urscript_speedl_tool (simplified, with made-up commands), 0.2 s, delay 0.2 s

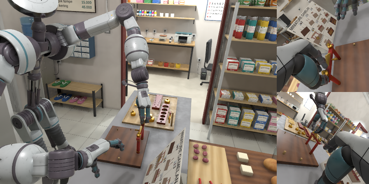R -107 626 670, 33 87 36, 58 -49 66, 119, tips 21 -14 152, 30 130 154, 6 130 154. L 47 602 975, 4 100 -2, -31 3 95, 19, tips 21 -38 153, 34 -78 155, 9 -78 155. Base. Camera 1620, 1 41 91, 100 -4 0

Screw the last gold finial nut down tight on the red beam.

right: speedl(in_tool([0.000, 0.000, 0.000, 0.00, 0.00, 0.00]), a=5)
right: rq_move(0)
right: set_thumb([0.000, 0.000, 0.000])
right: set_index([0.000, 0.000, 0.000])
right: set_middle([0.000, 0.000, 0.000])
left: speedl(in_tool([-0.004, 0.000, -0.002, -0.02, 0.00, -0.26]), a=5)
left: rq_move(213)
left: set_thumb([0.000, 0.000, 0.000])
left: set_index([0.000, 0.000, 0.000])
left: set_middle([0.000, 0.000, 0.000])
set_base([0.000, 0.000, 0.00])
